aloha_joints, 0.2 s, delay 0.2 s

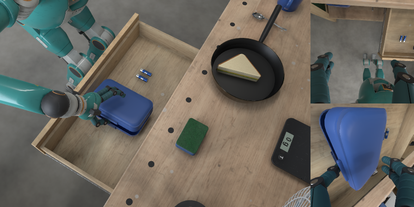R joints 86 112 -64 107 -43 46 98, 521 -347 99, 34 55 -77, 0 81 58, 88, tips 0 -53 146, 12 52 146, -12 53 146. L joints 160 70 -88 88 -56 110 -34, 482 188 355, 0 0 -100, 0 -100 0, 126, tips 0 75 145, 12 -74 147, -12 -74 147. Torso joints 296. Camera 804 -625 976, -18 38 -91, 87 50 4
[2.786, 1.227, -1.538, 1.534, -0.980, 1.921, -0.598, 1.00, 0.000, 0.075, 0.145, 0.012, -0.074, 0.147, -0.012, -0.074, 0.147, 1.495, 1.951, -1.124, 1.870, -0.742, 0.808, 1.706, 0.70, 0.000, -0.053, 0.146, 0.012, 0.052, 0.146, -0.012, 0.053, 0.146, 0.296]

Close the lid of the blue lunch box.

[2.785, 1.226, -1.539, 1.533, -0.981, 1.921, -0.598, 1.00, 0.000, 0.075, 0.145, 0.012, -0.074, 0.147, -0.012, -0.074, 0.147, 1.452, 1.935, -1.157, 1.839, -0.704, 0.772, 1.617, 0.70, 0.000, -0.054, 0.146, 0.012, 0.052, 0.146, -0.012, 0.052, 0.146, 0.296]
